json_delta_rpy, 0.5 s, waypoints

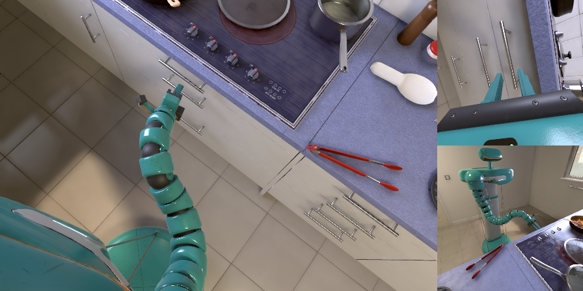R 608 267 78, 82 34 -47, 50 0 87, 32. Camera 248 -109 1054, 29 15 -94, 61 -79 6

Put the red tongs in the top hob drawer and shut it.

{"arm": {"position": {"x": 77.8, "y": 35.5, "z": -44.5}}}
